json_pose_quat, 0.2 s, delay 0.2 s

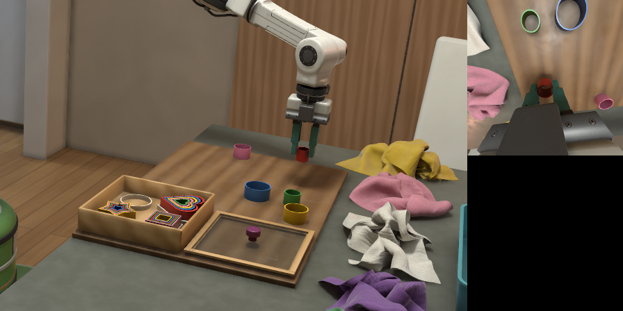R 863 169 102, 1 0 -100, -98 -18 -1, 29. Base. Camera 1385 -1466 643, -37 87 -32, 90 42 11
{"arm": {"position": [0.863, 0.169, 0.102], "rotation": [0.002, -0.767, 0.641, -0.002], "gripper": 0.029}, "base": [0.000, 0.000, 0.000]}

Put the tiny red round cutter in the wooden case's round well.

{"arm": {"position": [0.804, 0.070, 0.102], "rotation": [-0.002, -0.764, 0.645, 0.000], "gripper": 0.027}, "base": [0.000, 0.000, 0.001]}
